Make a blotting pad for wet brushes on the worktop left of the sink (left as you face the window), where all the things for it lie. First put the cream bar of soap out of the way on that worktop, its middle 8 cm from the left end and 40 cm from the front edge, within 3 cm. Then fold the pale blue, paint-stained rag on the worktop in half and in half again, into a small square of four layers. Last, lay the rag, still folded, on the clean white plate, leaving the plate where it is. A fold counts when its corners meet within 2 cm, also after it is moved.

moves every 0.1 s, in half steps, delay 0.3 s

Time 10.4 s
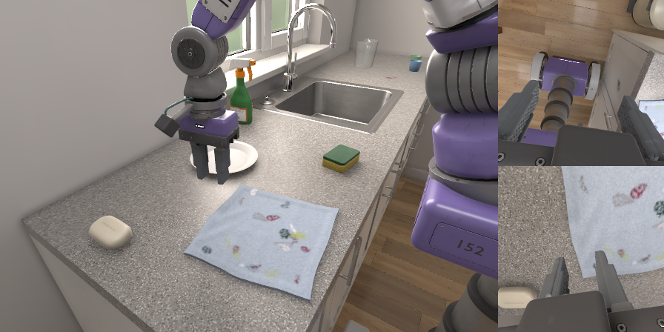C532 R482579368500600500591500459033e531465356 L550540259500600500417500556094e620461276

R497564516500502500500
R498578518
R499580515
R499570510
R499558504
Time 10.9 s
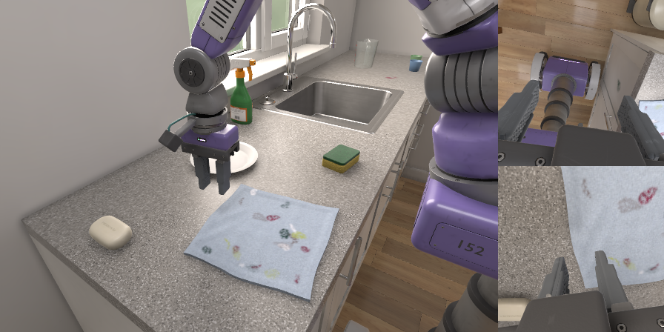C532 R481590370500600500591500458033e523473355 L550540259500600500417500556094e620461276

R500540500
R500526500500500500491
R503512499
R507506498500500500483
R510508495
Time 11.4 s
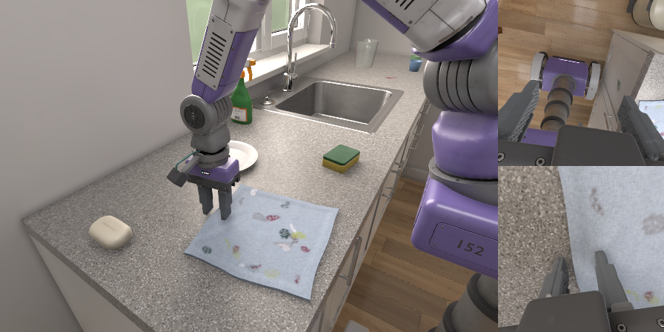C532 R481605372500600500591500458033e516482357 L549540259500600500417500556094e620461276

R512506496500500500476
R508506496
R508506496502500501495
R508506496500500500500
R508508496
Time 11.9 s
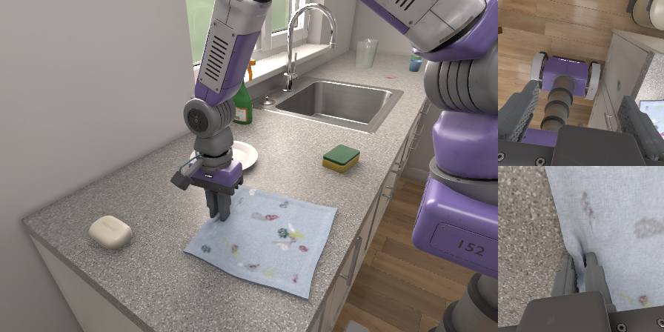C532 R483606371500600500591500458009e516481357 L550540259500600500417500556094e620461276

hold
R505506498
R505500498
R508490496
R510474495
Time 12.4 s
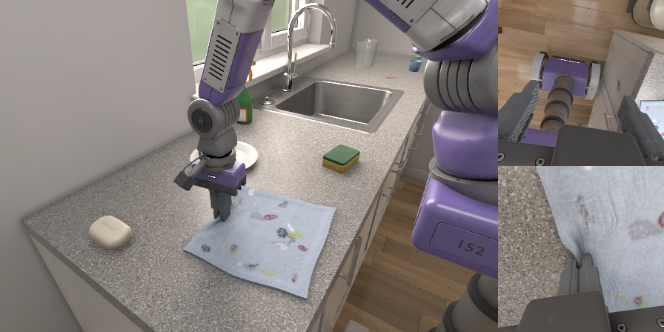C532 R484606371499600500591500458004e516481357 L550540259500600500417500556094e620461276

R513462494
R510466495
R505478498
R503490499
R500496500
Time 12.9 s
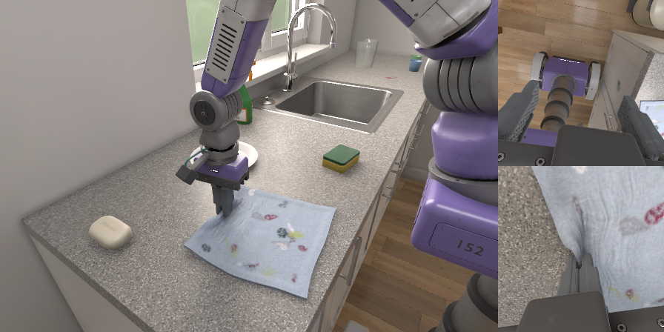C532 R486601370500600500591500458004e520477356 L549540259500600500417500556094e620461276

hold
hold
R507498498
R517494493
R532490486
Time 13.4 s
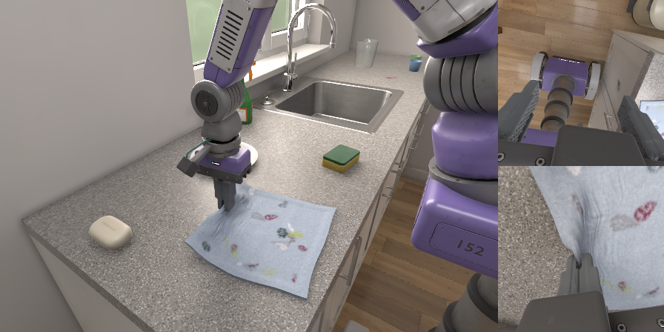C532 R487598370500600500591500458004e522474356 L550540259500600500417500556094e620461276

R548486479
R562486473
R573488468501500498500
R575494467501500496500
R575498467
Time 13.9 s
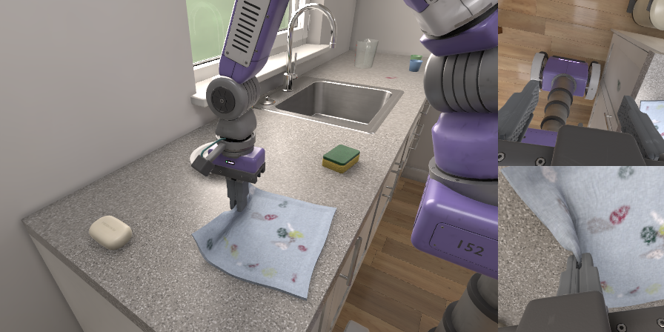C532 R495595366500600500591500458004e525470355 L550540259500600500417500556094e620461276

R573502468499500496500
R568508471500500494500
R560514474502500488500
R555518475502500482500
R551522475501500479500
